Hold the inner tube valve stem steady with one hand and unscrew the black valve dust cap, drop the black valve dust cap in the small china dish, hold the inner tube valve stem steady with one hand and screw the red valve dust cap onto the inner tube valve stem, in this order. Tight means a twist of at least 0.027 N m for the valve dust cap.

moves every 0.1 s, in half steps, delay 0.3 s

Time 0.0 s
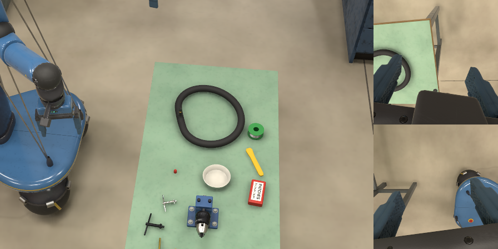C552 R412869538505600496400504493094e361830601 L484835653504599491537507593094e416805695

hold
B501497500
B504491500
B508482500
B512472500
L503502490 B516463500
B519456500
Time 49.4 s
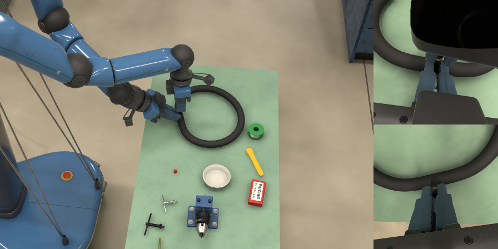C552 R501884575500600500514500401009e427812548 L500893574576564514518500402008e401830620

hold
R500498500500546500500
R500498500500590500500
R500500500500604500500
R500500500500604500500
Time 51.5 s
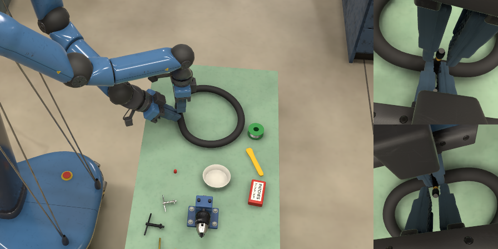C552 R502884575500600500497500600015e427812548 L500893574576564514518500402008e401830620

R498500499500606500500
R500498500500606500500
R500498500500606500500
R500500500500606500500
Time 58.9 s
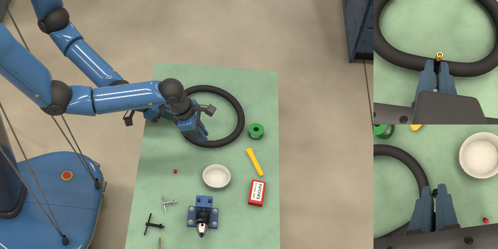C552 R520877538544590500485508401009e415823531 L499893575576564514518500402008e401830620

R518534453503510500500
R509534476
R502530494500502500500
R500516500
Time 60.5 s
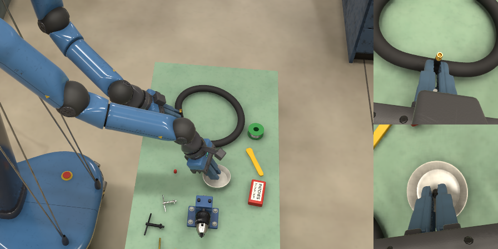C552 R529894517545589497469512406015e427815524 L499893574576564514518500402008e401830620

hold
R500484500
R497466500500500500505
R479456504501500508500
R457456509500500518510
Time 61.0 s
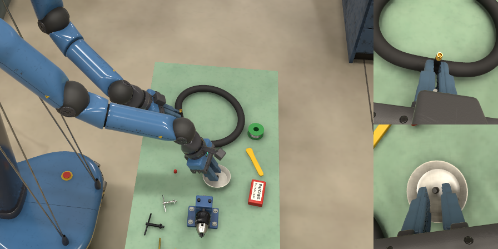C552 R529894517545589497469512406020e427815524 L499893574576564514518500402008e401830620

R437472513501498527500
R425488516502498533500
R422502516502498535500
R422510516502498535500
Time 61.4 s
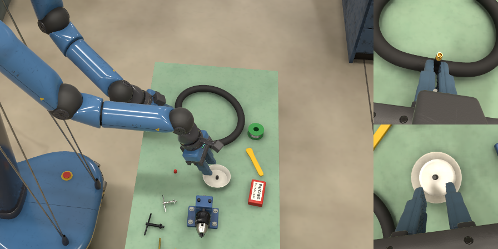C552 R522885518537593497469510406030e422819525 L499893574576564514518500402008e401830620

R430514515502498533500
R441516512501498527500
R457514509502498520500
R471510507500498513500
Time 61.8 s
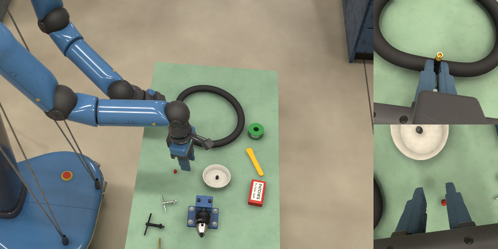C552 R505886522513599499468503405030e418821526 L499893574576564514518500402008e401830620

R485504503
R494500501500500503500
hold
hold
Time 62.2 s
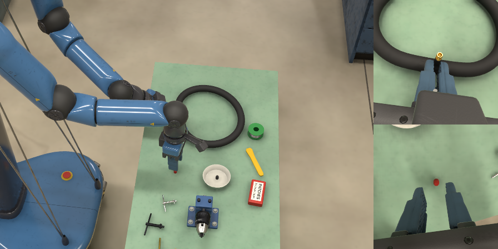C552 R497888523501600499470500405030e417821526 L499893574576564514518500402008e401830620

R503514500500500500497
R504526498
R505526497
R504522498
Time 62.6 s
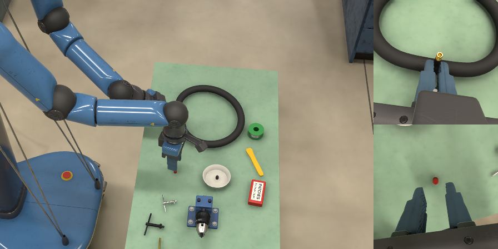C552 R497889523500600500469500405030e417821526 L499893574576564514518500402008e401830620

R501518498501500498497
R500516500
R500516500500500500497
R500514500
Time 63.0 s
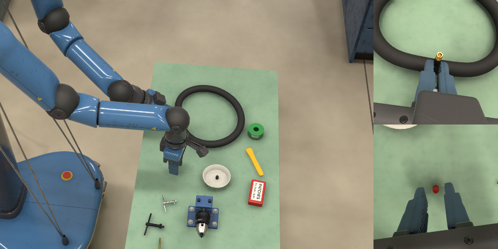C552 R498895523500600500470500405023e419820526 L499893574575564514518500402008e401830620

R500510500500500500497
hold
R500500500500500500497
hold
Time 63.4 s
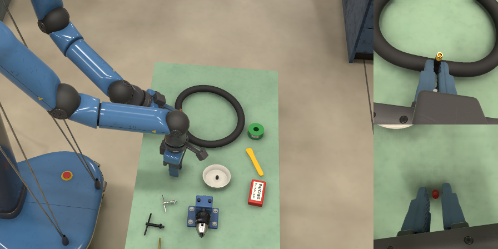C552 R498898523500600500470500405017e420820526 L499893574576564514518500402008e401830620

R500498500500500500497
hold
R500500500500500500497
hold
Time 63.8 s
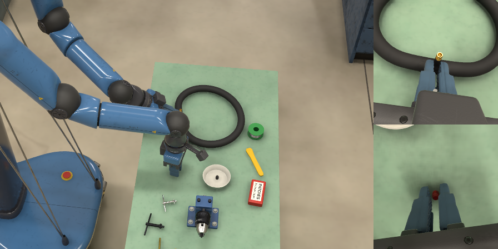C552 R498898523500600500470500405011e420820526 L499893574576564514518500402008e401830620

hold
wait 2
R500480500
R499458502
R501436511499498494500
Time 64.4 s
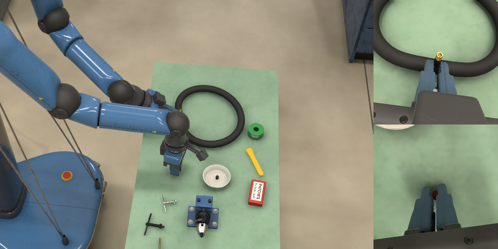C552 R498898523500600500470500405010e420820526 L499893574576564514518500402008e401830620

R504426524500494490500
R507432545501488480500
R509448564502484473500
R512462577501482470500
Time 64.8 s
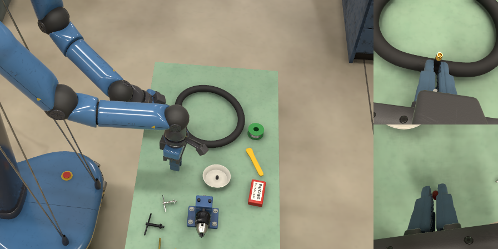C552 R498890524502600500470501405010e418821526 L500893574576564514518500402008e401830620

R514468584502480473500
R512474593500478482500
R510482599498476493500
R505492598496476507500
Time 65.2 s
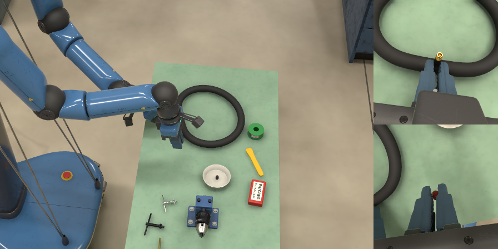C552 R500877536520598502481506402010e409826530 L499893574576564514518500402008e401830620

R502500589495478522500
R498506578493482528500
R498508568493484528500
R497512554494486523500
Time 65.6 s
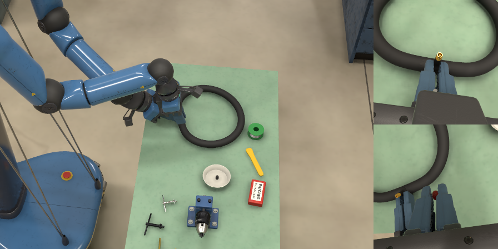C552 R502873557525597504499505400010e410825537 L499893574576564514518500402008e401830620

R497516539495490519500
R496524520
R499526507500498503500
R500518500
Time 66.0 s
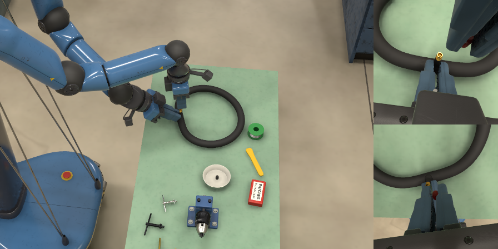C552 R502876572505600501511500401010e423816546 L500893574575564514518500402008e401830620

hold
hold
hold
R500506500500500500497
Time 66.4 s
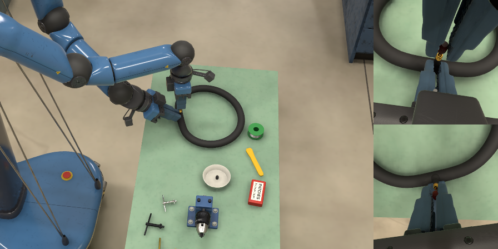C552 R502881575500600500514500401010e427812548 L499893574576564514518500402008e401830620

R500514500500500500505
R500514500
R500510500
R500508500
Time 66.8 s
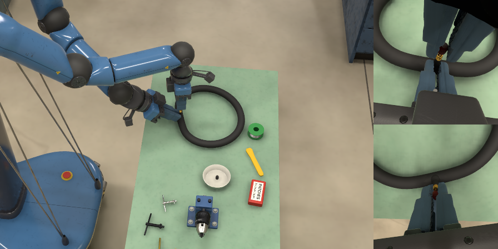C552 R502882575500600500513500401010e427812548 L499893574576564514518500402008e401830620

R500506500
R500504500
R500504500500508500500
R500502500500546500500
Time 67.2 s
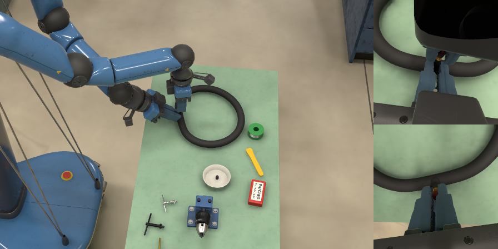C552 R502884575500600500513500401009e428812548 L499893574576564514518500402008e401830620

R498502499500588500500
R498502499501606498500
R498502499501610498500
R500502500500610500500
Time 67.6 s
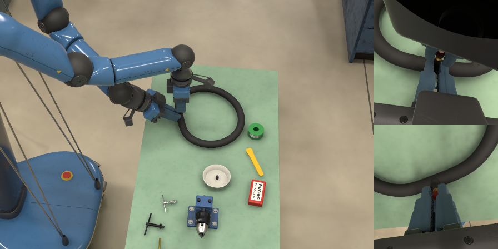C552 R502884575500600500489500401009e428812548 L500893574576564513518500402008e401830620

R500502500502610501500
R499502502500610500500
R499502502500610500500
R499502502500610500500
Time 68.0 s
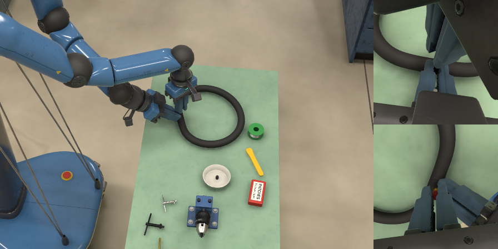C552 R502884575500600500419500441009e427812548 L500893574576564514518500402008e401830620

R499502502501610498500
R500502500501608498500
R502502501502610501500
R502502501502610501500
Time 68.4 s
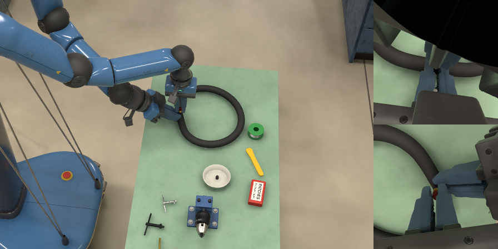C552 R501884575500600499402500521009e427812548 L500893575576564514518500402008e401830620

R502502501500610500500
R502502501501610498500
R502502501501610498500
R502502501500610500500
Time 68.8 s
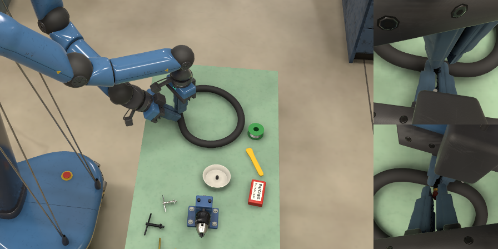C552 R501884575500600500449500586009e428812548 L500893575575564514518500402008e401830620

R502502501500610500500
R502502501500610500500
R501502498501610498500
R501502498501610498500
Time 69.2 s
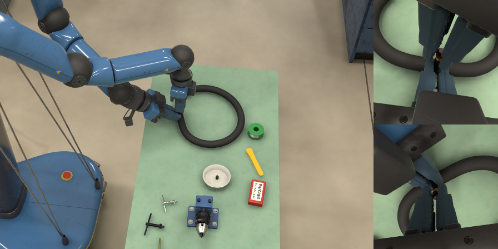C552 R501884575500600500530500595009e428812548 L500893575575564514518500402008e401830620

R501502498500610500500
R501502498500610500500
R501502498498608499500
R501502498500610500500
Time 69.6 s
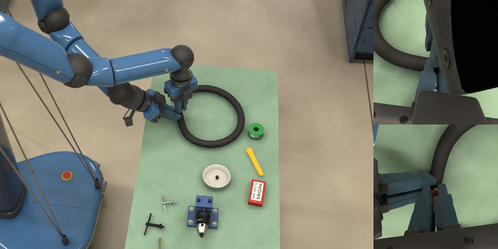C552 R501885575500600500591500541009e427812548 L500893574576564514518500402008e401830620

R501502498500610500500
R501502498500610500500
R498502499500602500514
R498502499500564500506
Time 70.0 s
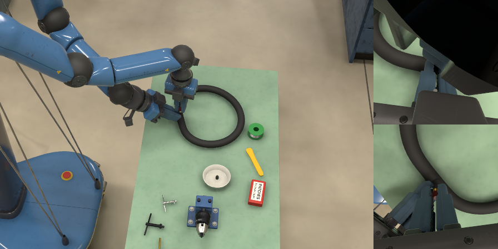C552 R502885575500600500592500461009e428812548 L500893574576564514518500402008e401830620

hold
hold
R500500500500500500500
hold
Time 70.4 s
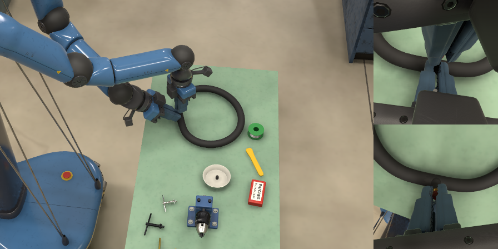C552 R502885575500600500554500416012e428812548 L500893574576564514518500402008e401830620

hold
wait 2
R500498500500454500500
R500498500500406500500
R500496500500392500500
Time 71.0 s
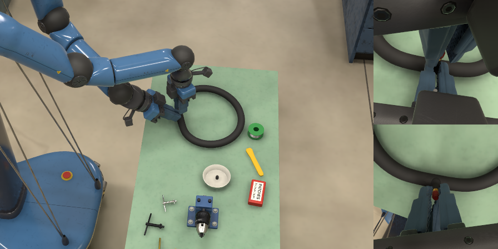C552 R502885575500600500554500416015e428812548 L500893574576564514518500402008e401830620

R500496500500390500500
R500498500500390500500
R500498500500390500500
R500498500500390500500
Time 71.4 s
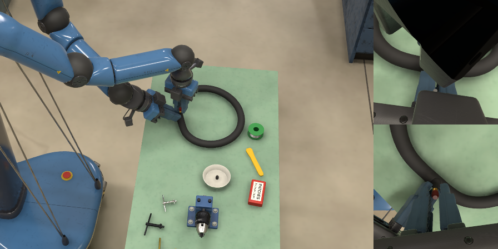C552 R502884575500600500594500466015e428812548 L500893574576564514518500402008e401830620

R498498499500390500500
R497500500500390500500
R500500500500392500500
R500500500500390500500
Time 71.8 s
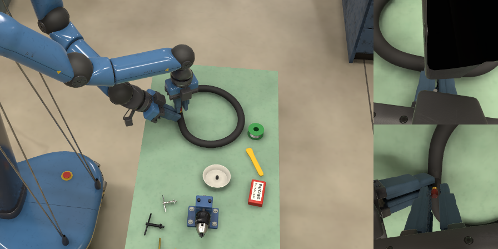C552 R502884575500600500588500547015e428812548 L500893574576564514518500402008e401830620

R500498500500390500500
R500500500500390500500
R500500500500390500500
R500500500498390499500
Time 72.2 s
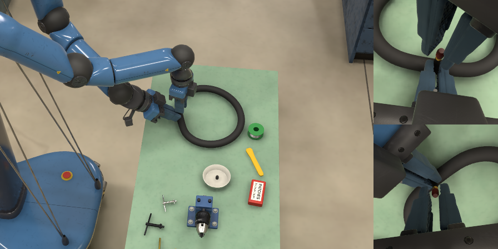C552 R502884575500600500524500597015e427812548 L500893574576564514518500402008e401830620

R500498500498392499500
R499500502500392500500
R500500500500390500500
R500500500500390500500
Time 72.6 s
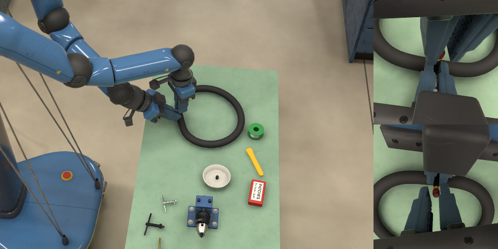C552 R502884575500600500444500583015e427812548 L500893574576564514518500402008e401830620

R500498500499390502500
R500498500500390500500
R500500500500390500500
R498500499498390499500
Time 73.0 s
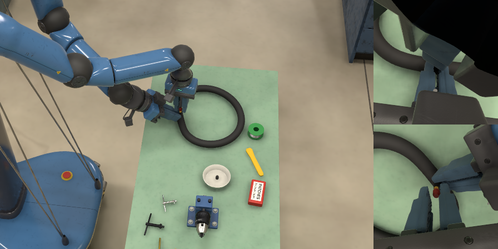C552 R502884575500600500401500515015e427812548 L500893574576564514518500402008e401830620

R500500500500390500500
R499500502500390500500
R500498500500398500500
R498500499500436500500
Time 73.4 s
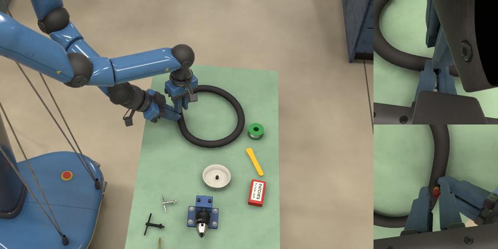C552 R502884575500600500423500436015e428812548 L499893574576564514518500402008e401830620

hold
R500500500
R500500500500500500495
hold
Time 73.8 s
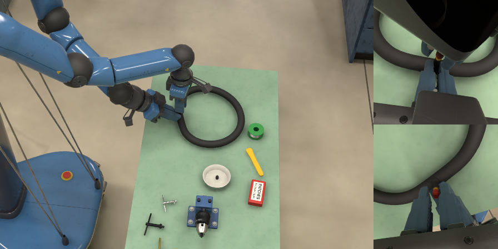C552 R502884575500600500472500404015e428812548 L499893574576564514518500402008e401830620

hold
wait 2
R500498500500500500497
hold
hold
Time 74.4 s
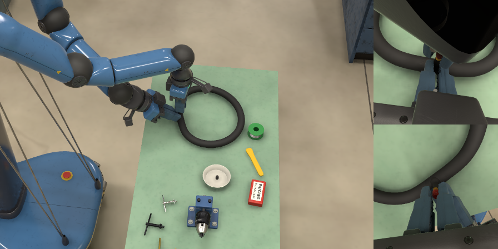C552 R502884575500600500472500404010e428812548 L499893574576564514518500402008e401830620

R500498500500508500500
R500498500500546500500
R500498500500588500500
R500498500500606500500
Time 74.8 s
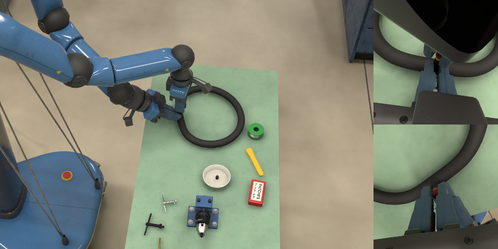C552 R502884575500600500472500404009e428812548 L500893574576564514518500402008e401830620

R499498502500610500500
R499498502500610500500
R500498500500610500500
R500498500500610500500 L500500500
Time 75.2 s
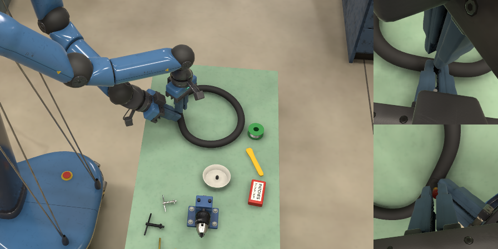C552 R502884575500600500426500433009e428812548 L500893575576564514518500402008e401830620

R502498501500610500500
R502500501500610500500
R500498500501610498500
R500498500500610497500
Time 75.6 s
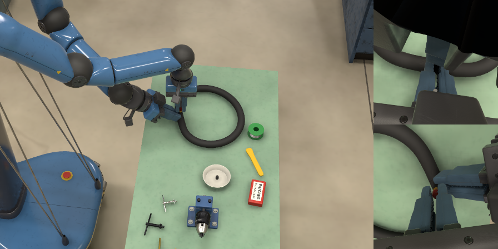C552 R501884575500600500401500511009e428812548 L500893575576564514518500402008e401830620

R500500500500608500500
R502500501500608500500
R502498501500610500500
R500498500501610498500
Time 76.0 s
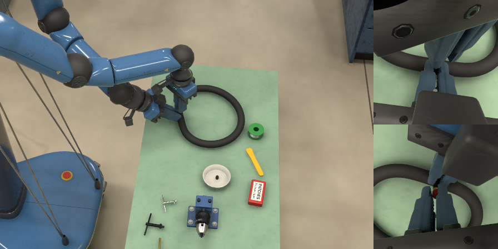C552 R501884575500600500441500581009e427812548 L500893575576564514518500402008e401830620

R501498498501610498500
R501500498500610500500
R500498500500610500500
R500498500500610500500
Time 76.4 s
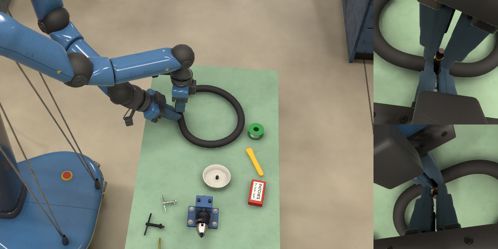C552 R501884575500600500520500598009e427812548 L500893575576564514518500402008e401830620

R500500500500610500500
R501500498498610499500
R501498498498610499500
R500498500501608498500
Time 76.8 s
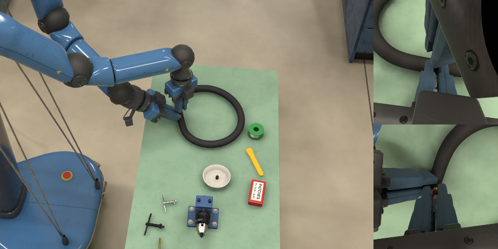C552 R501884575500600500586500551009e428812548 L500893574576564514518500402008e401830620

R500500500501608498500
R498500499500610500500
R498498499500602500506
R500498500500564500500
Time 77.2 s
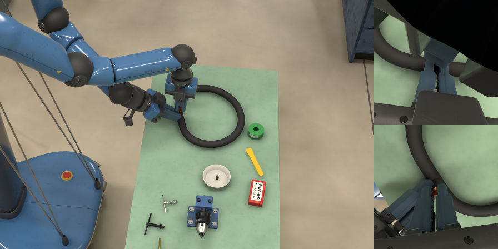C552 R502884575500600500596500470009e428812548 L500893575576564514518500402008e401830620

hold
hold
hold
hold
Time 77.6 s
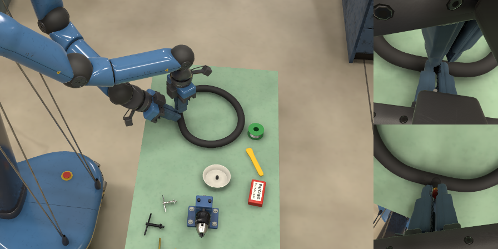C552 R502884575500600500555500416011e427812548 L499893575576564514518500402008e401830620

R500502500500454500500
R498502499500408500500
R500500500500392500500
R500500500500390500500
R500498500500390500500
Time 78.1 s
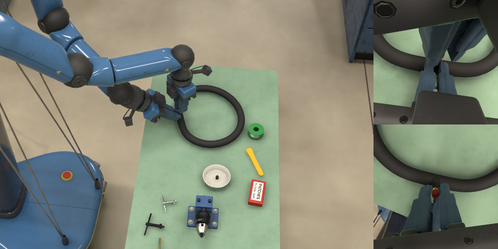C552 R502884575500600500565500424015e428812548 L499893575576564514518500402008e401830620

R500500500500390500500
R500500500500390500500
R500500500500390500500
R499498502500390500500
